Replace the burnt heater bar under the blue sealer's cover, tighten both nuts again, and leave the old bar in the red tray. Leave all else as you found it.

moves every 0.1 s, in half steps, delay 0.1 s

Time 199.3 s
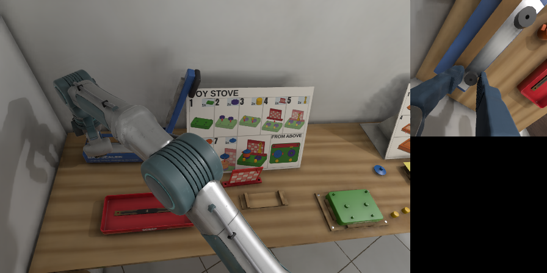C551 R431668366500600500566500424030e500587302

R511500512501384501500
R506502510500394500500
R501500508502414499500
R499498506502442500486
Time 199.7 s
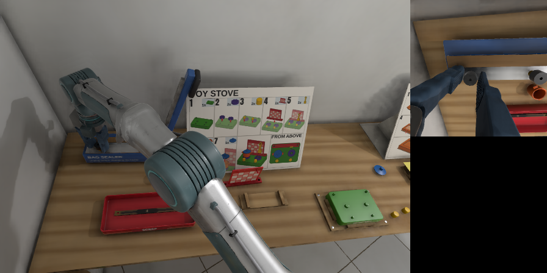C551 R433669369500600499600500494030e500589304

hold
R502496500500494500500
hold
hold
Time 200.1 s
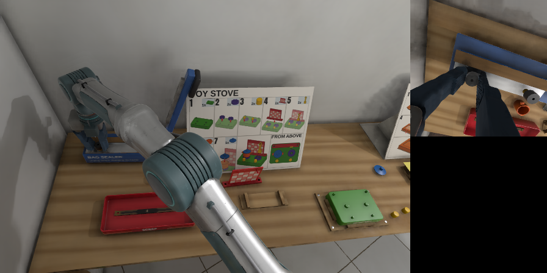C551 R432669370500600500599500513024e500590304

hold
R504496497500516500490
R503496494500542500500
R503496490500572500500
